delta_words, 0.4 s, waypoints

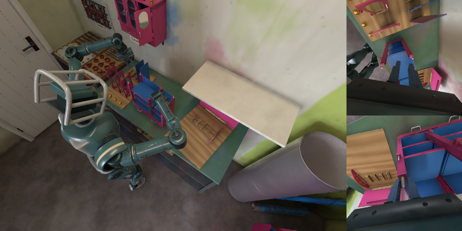R -19 956 641, 25 93 29, -76 0 65, 20. L -284 847 925, 24 97 -5, 90 -21 38, 22. Base. Camera 1234, 3 86 51, 100 -3 0

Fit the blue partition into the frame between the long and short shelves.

R left 3 up 11 near 3 L right 0 B500500500
